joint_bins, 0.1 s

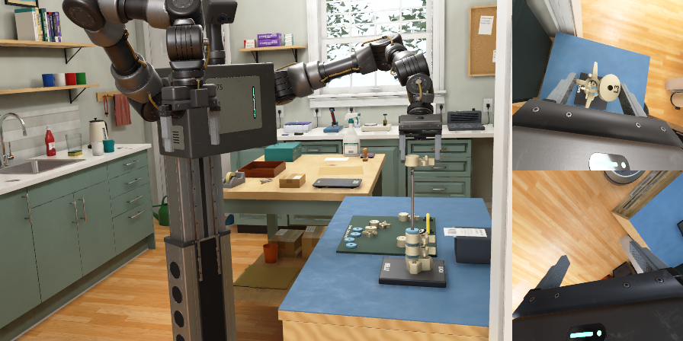R joints -32 138 34 104 -70 36 138, 480 -412 430, 0 0 -100, 0 100 0, 110. L joints 111 35 -120 89 -35 17 -85, 663 180 326, 31 -50 -81, -85 -52 0, 76. Torso joints 915. Base. Camera 1450 -1097 577, -74 65 -18, 67 74 -5

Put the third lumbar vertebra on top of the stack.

128 128 128 128 128 128 128 255 127 128 128 128 129 127 128 153 128 128 128 128
